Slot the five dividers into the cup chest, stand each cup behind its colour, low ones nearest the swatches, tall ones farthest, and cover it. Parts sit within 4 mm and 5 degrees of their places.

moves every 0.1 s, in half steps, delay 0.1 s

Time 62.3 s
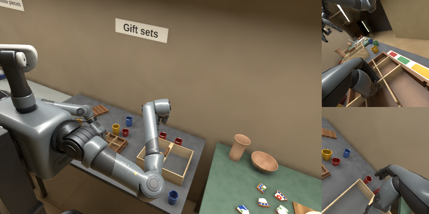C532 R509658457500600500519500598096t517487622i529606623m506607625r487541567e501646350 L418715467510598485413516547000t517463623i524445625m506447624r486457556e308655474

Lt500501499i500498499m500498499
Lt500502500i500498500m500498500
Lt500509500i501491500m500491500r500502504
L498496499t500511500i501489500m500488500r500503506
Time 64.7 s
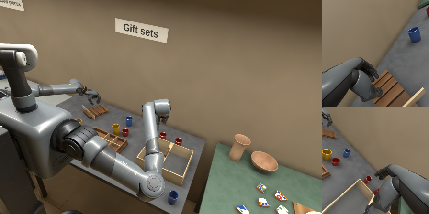C532 R509659457500600500519500598096t517487622i529606623m506607625r487541567e501646350 L382702566510599507426512434026t516474624i525432625m506432625r487460567e305643478

L494500520
L498500504502498501500
hold
hold
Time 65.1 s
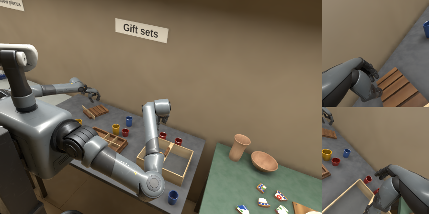C532 R509659457500600500519500598096t517487622i529606623m506607625r487541567e501646350 L380702571509599509429512430026t516474624i525432625m506432625r487460567e307643479

B499500500
B490500500
L500500500 B475500500
B462500500
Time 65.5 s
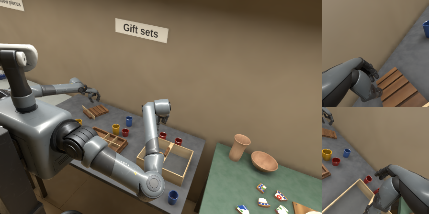C532 R509659456500600499519501598096t517487622i529606623m506607625r487541567e499646346 L380703569508599508429512430026t516474624i525432625m506432625r487460567e305643475

B458500500
B463500500
B476500500
hold
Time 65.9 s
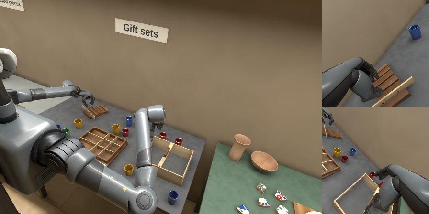C532 R501657437500600500519499598096t517487622i529606623m506607625r487541567e493646332 L372701551509599510429513430026t516474624i525432625m506432625r487460567e299643460

hold
hold
hold
hold
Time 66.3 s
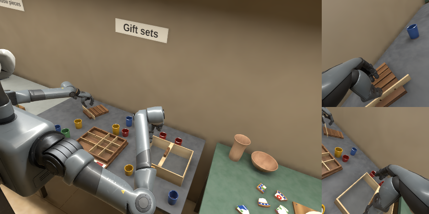C532 R502659440500600499519501598096t517487622i529606623m506607625r487541567e493646332 L373703553508599508429512430026t516474624i525432625m506432625r487460567e299643461

hold
hold
hold
hold
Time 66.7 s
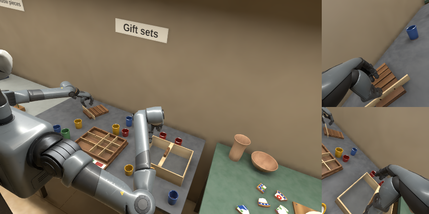C532 R502659439500600500519500598096t517487622i529606623m506607625r487541567e493646332 L373702552508599509429512430026t516474624i525432625m506432625r487460567e299643461

hold
R489514492500496500500t500505501i500496501m500495500 L499482497t500494500i500504500m500506500
R477534488500490500500t500510502i499490501m500489500 L499474497
R463558481500484500500t500514502i499489501m500488500 L500510500t500494500i500505500m500506500
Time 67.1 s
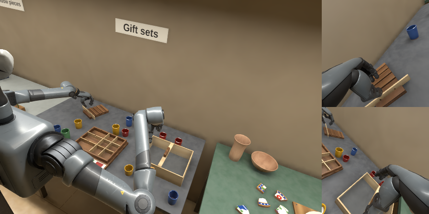C532 R500661438500600499517501599096t517489622i529603624m506604625r487541567e492648330 L373700552509599509429512430021t516472624i525434625m506435625r487460567e298642461

R450578474500478500500t500512501i499488500m500488500 L500554500t500499499i500502500m500501499
R438596468500474500500t500507500i499489500m500488500 L499564497t501492498i500503499m500504498r500500499
R433602465502472501500i500496500m500495500 L498544499t500499500i500502500m500501500r500500501
R431604464502470501500t500503498i500496500m500495500 L500520500t501495499i500502500m500503500r500500499
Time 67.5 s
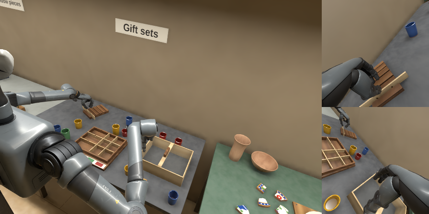C532 R489679432500600500500500600068t517503625i527588625m506588625r487541567e484655320 L373709552508599508429512430010t517465623i525438624m506440624r487460566e301647460

R433604465500470500500t499500500i500497500 Lt501488496i499506498m500506498r500500497
R441598469500474500500t500513501i499490500m500490499r500500498 L500500500t500502500i500501500m500499500r500500501
R452584475500480500500t500504500i500499500m500499500r500499500 Lt499506502i500499501r500500501
R470564484500488500500t501511500i500496500m500496500r500500499 Lr500500502
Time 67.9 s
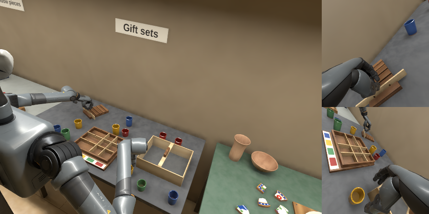C532 R475701425500600500479500598055t517510624i527581625m506582624r487541566e476658312 L373711552509599509429512430003t517461622i525441624m506442623r487460566e301647460

R488544494t500497499i500504500m500504500r500500501
R496522498 Lt500501500
Rm500503500
R500500500t500498500
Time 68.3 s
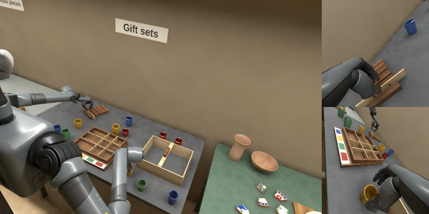C532 R473709424501600500476500597059t517509624i527584625m506585624r487540566e475659311 L373711552509599509429512430012t516467624i525439625m506439624r487460567e301647460

hold
L498502499
L499512502
L500524504500498500500
L501530503
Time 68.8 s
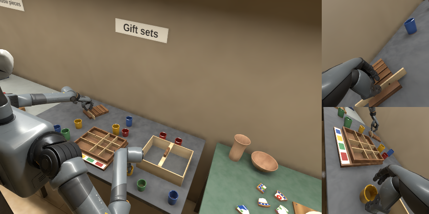C532 R472709423501600500476500597060t517508624i527585625m506585624r487540566e475659311 L372714552508599509430512430012t516467623i525439625m506439624r487460567e302648460

L500528500
L500518500
hold
hold
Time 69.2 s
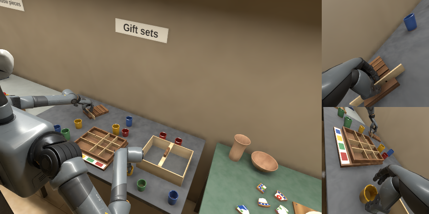C532 R473709424500600500476500597060t517508624i527585625m506585624r487540566e475659311 L373718552508599509430512430012t516467623i525439625m506439624r487460567e304650460

hold
Lt500495500i499506500m500504500
hold
Lt500495500i499506499m500505500
Lt500495500i500505499m500505500
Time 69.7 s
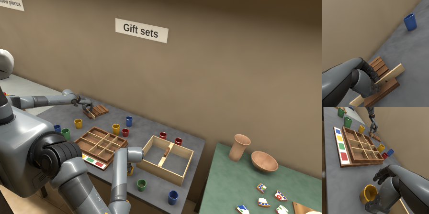C532 R473709424500600500476500597060t517508624i527585625m506585624r487540566e475659311 L373718552508599509430512430003t516463624i524444625m506443624r487460567e304650460

Lt500501500i500501500m500505500
Lt501499500i500501500m500501500
Lt502485494i499507497m500505497r500500498
Lt504470487i499514494m500510493r500500497
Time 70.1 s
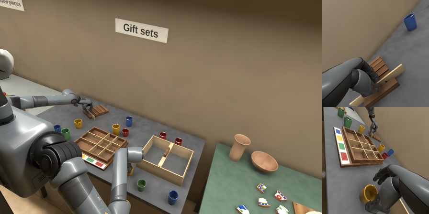C532 R473709424500600500476500597060t517508624i527585625m506585624r487540566e475659311 L373718552508599509430512430000t517463624i524446625m506446625r487460566e304650460

Lt505463480i499518491m500515490
Lt505466482r500500497
L500492500t506466482i498519491m500516491r500500497
L500480500r500500497
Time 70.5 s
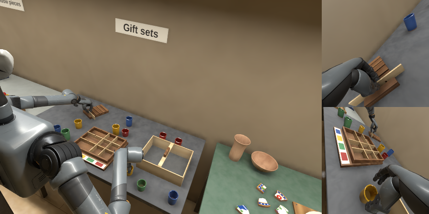C532 R473709424500600500476500597060t517508624i527585625m506585624r487540566e475659311 L373717552508599509430512430000t516460623i524446624m506446624r487460562e304649460

L500462500r500500497
L501442498
L506432480500508500500r500499497
L519432447498524499500e457462496
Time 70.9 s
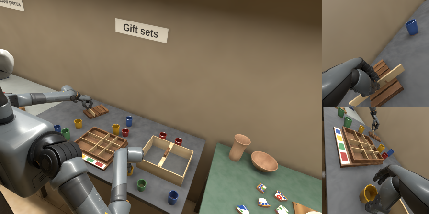C532 R473709424500600500476500597060t517508624i527585625m506585624r487540566e475659311 L373706551509599509428512431000t516460623i524446625m506446624r487459559e299645460

L532448413498538499500
L541476391498548499500r500499499
L545498379498556499500
L549502376498558499500
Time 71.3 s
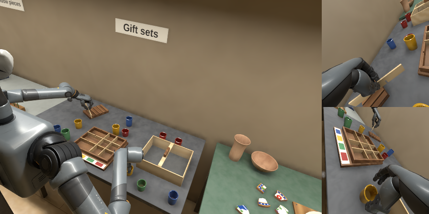C532 R472709423500600500476500597060t517508624i527585625m506585624r487540566e475659311 L381699529512599506410513459000t516460623i524446625m506446624r487458557e290641457

L547504376498556499500
L547502376498556499500
L547502376496556498500
L549502376496556498500
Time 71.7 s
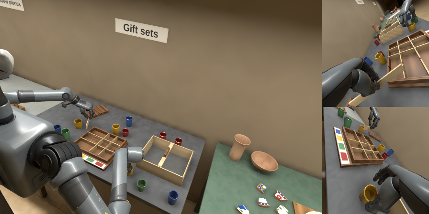C532 R473709424500600500476500597060t517508624i527585625m506585624r487540566e475659311 L391699502514599500401514498000t516460623i524446625m506446624r487458557e288641455

L544504385498554499500
L538504400498552499500e523508512
L531504424498544499500
L522506449498530499500
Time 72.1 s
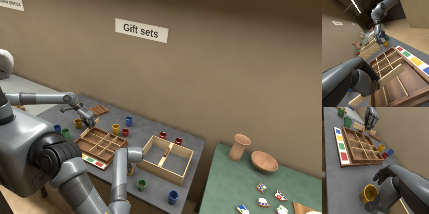C532 R473709424500600500476500597060t517508624i527585625m506585624r487540566e475659311 L400699479514599494408515537000t516460623i524446625m506446624r487458557e292643457

L515510463497518501500
L510514472
L508518480
L504522488
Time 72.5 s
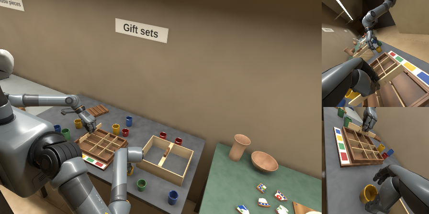C532 R473709424501600500476500597060t517508624i527585625m506585624r487540566e475659311 L402702474513599493410515541000t516460623i524446625m506446624r487458557e294646457

L501520494
hold
hold
hold
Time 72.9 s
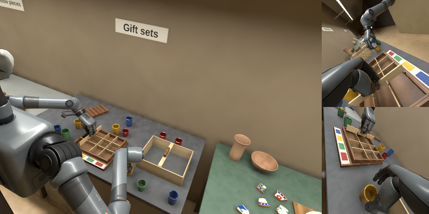C532 R473709424500600500476500597060t517508624i527585625m506585624r487540566e475659311 L402705473513599493410515541000t516460623i524446625m506446624r487458557e294647456

L501504503
L502510505499498502500
L501512503
L499512502
L500510500
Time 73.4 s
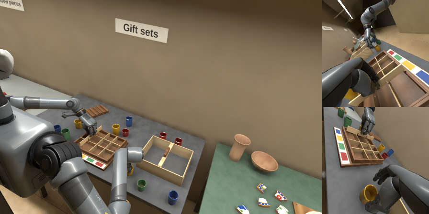C532 R473709424500600500476500597060t517508624i527585625m506585624r487540566e475659311 L402707474513599492410515540000t516460623i524446625m506446624r487458557e295648456

L500510500
L500510500
L500508500
L501504498
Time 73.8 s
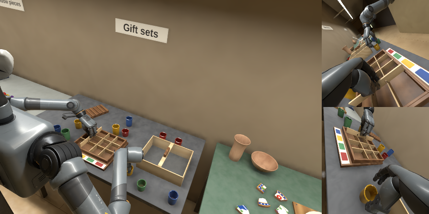C532 R473709424500600500476500597060t517508624i527585625m506585624r487540566e475659311 L402709474513599492410515540000t516460623i524446625m506446624r487458557e296649456

hold
hold
L500500500
R500502500
R503510504499500502500 L500508500
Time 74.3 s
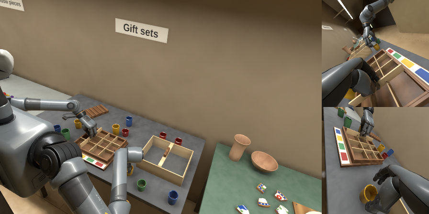C532 R473709424500600500476500597060t517508624i527585625m506585624r487540566e475659311 L402709474513599492410515540000t516460623i524446625m506446624r487458557e296649456

R505522507 L500514500t507467482r500499499
R503526506 L500518500501500503500
R501524503 L502520501
R500514500500498500500 L502518501
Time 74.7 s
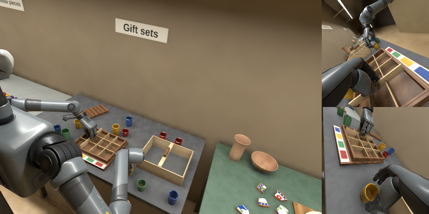C532 R473713425500600500476500597060t517508624i527585625m506585624r487540566e475661313 L402712474511599493409513540000t516460623i524446625m506446624r486457556e297650456

R500504500 L501516498
L501510498
hold
hold
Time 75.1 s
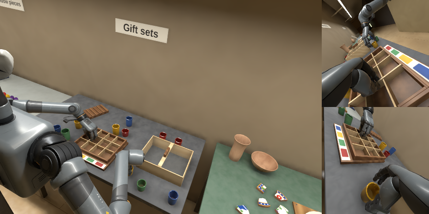C532 R473714425500600500475500597060t517508624i527585625m506585624r487540566e475661313 L402715474511599493409513540000t516460623i524446625m506446624r486457556e297651456

R501502498t500505500i500495500m500495500 Lt503482493i499510496m500508496
Ri499491500 Lt500499500i500501500m500501500
R500502500t500505500i500496500m500495500 Lt500501500i500499500m500499500
Rt500504500i500495500m500495500 Lt500501500i500498500m500498500
Rt500504500m500495500 Lt500501499i500498499m500498499
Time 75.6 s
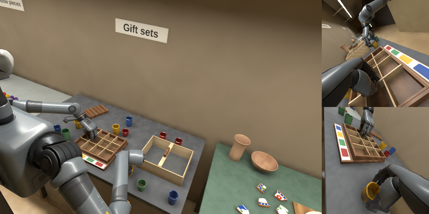C532 R473715425500600500475500597049t517514624i526578625m506579624r487540566e475661313 L403715474511599493409513540002t516463624i524444625m506444624r486457556e297651456

Rt500504500 L500498500t500501500i500497500m500497500
Rt500505499i500496499 L500482500t500503499i500496500m500497500
Rt501519497i499490498m500492498r500500498 L500460500
Rt502530493i499484497m500487496r500500497 L500430500i500498500r500501502
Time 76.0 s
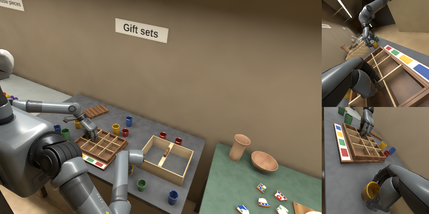C532 R473715425500600500475500597044t517515624i526576625m506576625r487540566e475661313 L403713474512599493409513540007t516465623i525441625m506441624r486457556e296650456

R500496500t502526494i499486497m500488496 L494406503500496500500t501501500m500499500r500501505
R500480500t502523495i499487498m500489497r500500497 L474402520501482503500t501501501r500501505e461444502
R500460500t502517497i499489498m500491498r500500497 L448416538500468504500m500499501r500501505e445438489
R495436506t502513498i499492499m500494499 L430444552498456504500r500501505e435446473
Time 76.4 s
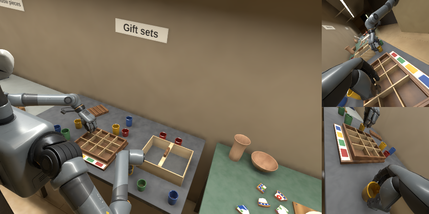C532 R474712425499600500475500597042t516517623i526575625m506575624r487540563e476659313 L399694477511599494406512532010t517467623i525440625m506440624r487458561e288639456

R485422519t502509499i499493499m500495499r500500497 L419474559498448504500r500501504e434452463
R461434549500504500500t502507499i500495499m500496499 L418490563500444504500r500501503e441450462
R434456574500508500500t501505500i500496500m500497500r500501497 L418492566500446504500
R413478581500508500500t501505500m500498500r500501499 L418490566500446504500
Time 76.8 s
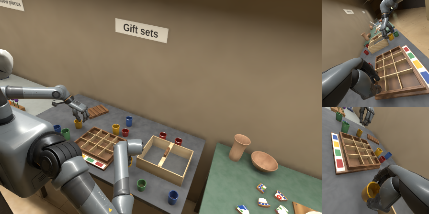C532 R467698432500600500477500597043t517516623i526576625m506575624r487540559e481662323 L382688490509600498401509494011t517467623i525440625m506440625r487460566e275628448

R398490575500506500500t500507500r500501500 L417490565500446504500
R387494565500506500500i500495499m500497499e480558598 L418490563500446504500
R381494555502508501500t500507499i500496499 L418490563500446504500
R379496550502508501500t501505499m500498499 L418490563499446506500
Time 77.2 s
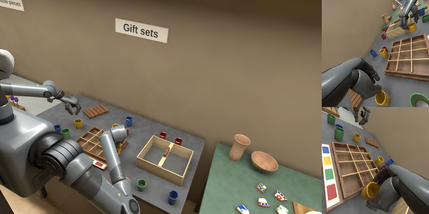C532 R442696449499600499484501599044t517515624i526575625m506575625r487542559e478673345 L362686506505600500413504450011t517467623i525440625m506440625r487460566e269619441

R380496544501508498500i500497500m500499500r500500501 L418490561499446506500
R380496536500508500500t501507500i500496500m500498500 L427490557500452504500
R383498529502506501500t501511499i500494499m500496499 L437492548501458503500
R399504520502506501500t501511499m500495499r500501499 L454494537501470503500
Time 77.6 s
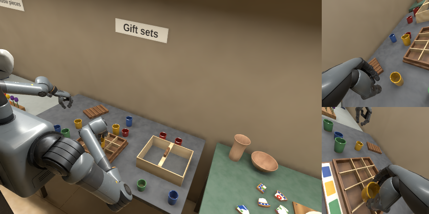C532 R416695457500600500490500599043t517516624i526576625m506575625r487542560e466681365 L345684519502600500437501423011t517467623i525440625m506440625r487460566e267615438

R421512513t500509499m500496499r500501498 L471496521501480503500
R453522507500502500500t500508499i500495499m500497499 L488498510
R481526501t500507499i500496500
R496518498t501506499m500498499
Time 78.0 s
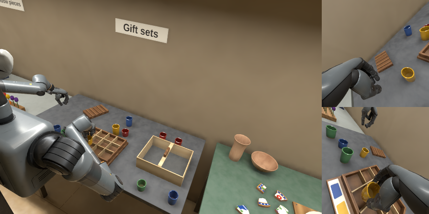C532 R404700459500600500492500600043t517515624i526575625m506575624r486543558e460683370 L341684522500600500444500417011t517467623i525440625m506440625r487460566e267615438

Rr500499501 L501498498
Rt501507499
Rt500508499
R502502501i500495499m500497499r500500499
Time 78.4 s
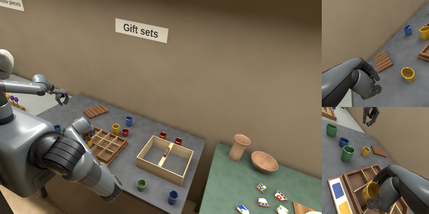C532 R404700459500600500492500600044t517515623i526576625m506575624r487542559e460684369 L341683522500600500444500417011t517467623i525440625m506440625r487460566e267615438

R504514502t500508499r500501499
R505528503
R504538502t501509499r500501499 L500500500
R500540500t501510499i500495499m500496499
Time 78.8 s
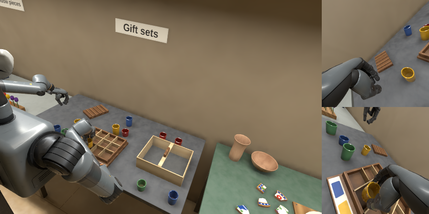C532 R405707460500600500492500600043t517515623i526575625m506575624r486543557e460684367 L341683522500600500444500417011t517467623i525440625m506440625r487460566e267615438

R500534500i500494499
R500522500
R500510500t501511499
hold
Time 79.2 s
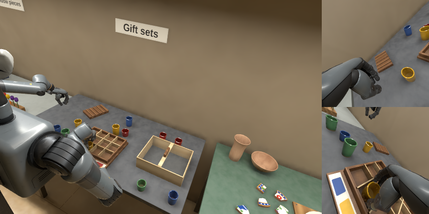C532 R405711460500600500492500600043t516516623i526575625m506575624r486543557e460684366 L341683522500600500444500417011t517467623i525440625m506440625r487460566e267615438

hold
Rt501506500i500497500m500498500 L517504498t500506500i501494500m500494500
Rt500499500i500499500m500499500 L537506494t500511500i501489500m500489500
Ri500501500m500501500 L563510492t500516500i501484500m500484500
Rt500499500i500502500m500502500 L584514490t500517500i502483500m500483500
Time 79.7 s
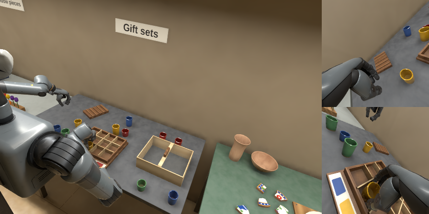C532 R405711460500600500492500600045t516514624i526575625m506575624r486543557e460684366 L347684521500600500444500417026t517474624i525432625m506432625r487460566e269620441

Rt500498500i500503500m500503500 L604518487500502500500t500515500i501486500m500486500
R500498500t500497500i500503500m500504500 L615520483t500509500
R503482499t500494500i501508500m500510501r500499503 L619518483500502500500e566562550
R510464498t500496500m500509501r500499505 L620518481e576554549
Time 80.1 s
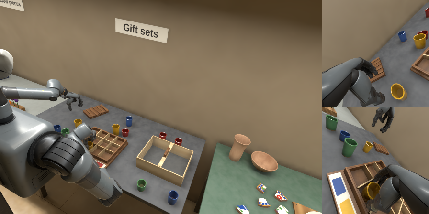C532 R405710460500600500492500600051t516512624i526579625m506578624r486543557e460684366 L370688517500600500443500418059t517491624i527416625m506416625r487460566e280635451

R537456490m500505501r500499505 L620518481502504501500
R569458480500496500500m500501500r500499505 L620520481
R602476470499494502500t501500500r500499504 L620520481
R620492465499494502500r500499504 L620518481501502498500
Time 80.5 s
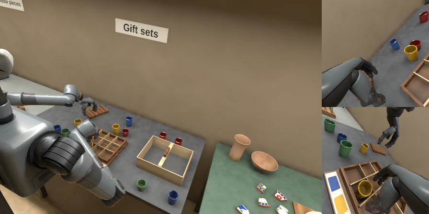C532 R415702457500600500490500599060t516508624i527585625m506585625r487541564e468681359 L395693514499600500441500419060t517491624i527415625m506415625r487460566e300646460

R628500458500494500500 L620518481e598524524
R627500451500496500500 L617518482500502500500
R625500441500496500500 L617518482500504500500
R624500431500494500500 L617518482
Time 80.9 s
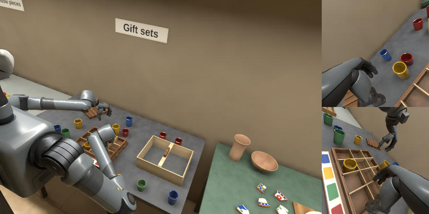C532 R443701447499600500486500599060t517508624i527585625m506585624r487540567e480669338 L422697510499600499440499420060t517491624i527415625m506415625r487460566e323650464

R619502422500494500500 L616518481503502499500
R616502416500496500500 L610520483503502499500
R609500408498496499500 L592526487501502498500e590496484
R600500403498494499500 L570532491e570496482
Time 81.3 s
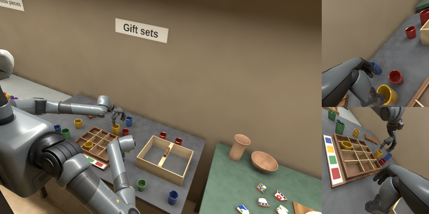C532 R471702427499600500481500598060t517508624i527585625m506585624r487540567e483649314 L449702505499600500438499421060t517491624i527415625m506415625r487460566e346651461

R590500400498494499500 L538536497
R583502401498494499500e457456428 L513532500
R569512414e456480446 L499520502
R554524431500498500500e467492465
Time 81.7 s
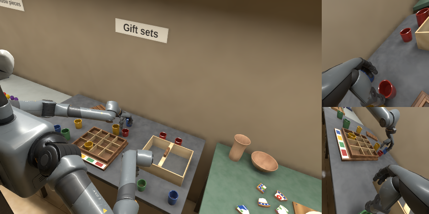C532 R487702409500600500477499597060t517508624i527585625m506585624r487540567e475638299 L454708504499600500438499421060t517491624i527415625m506415625r487460566e352651459

R533534459498498499500
R514534482
R502522496
R500508500 L499500502
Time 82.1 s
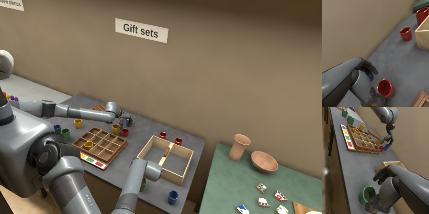C532 R493709401500600500476500597060t517508624i527585625m506585624r487540567e473638297 L454708504500600500438500421060t517491624i527415625m506415625r487460566e352652459

R498500499500500500500
hold
hold
L501510494
